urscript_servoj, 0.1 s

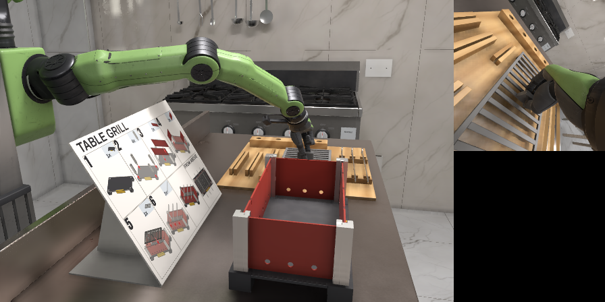R joints -55 109 50 29 96, 454 -716 925, 2 -28 -96, 100 8 0, 6, tips 15 36 124, 23 57 125, 5 57 125, -10 40 59. Torso joints 658. Base. Camera -745 -878 1318, 90 32 -30, 33 -95 -2
servoj([-0.9551, 1.9026, 0.8736, 0.5123, 1.6740])
rq_move(239)
set_thumb([0.015, 0.036, 0.124])
set_index([0.023, 0.057, 0.125])
set_middle([0.005, 0.057, 0.125])
set_ring([-0.010, 0.040, 0.059])
set_torso([0.658])
set_base([0.000, 0.000, 0.0000])

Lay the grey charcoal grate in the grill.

servoj([-0.9530, 1.9000, 0.8800, 0.5044, 1.6722])
rq_move(255)
set_thumb([0.021, 0.063, 0.112])
set_index([0.021, 0.044, 0.119])
set_middle([0.005, 0.043, 0.118])
set_ring([-0.010, 0.040, 0.058])
set_torso([0.668])
set_base([0.000, 0.000, 0.0001])
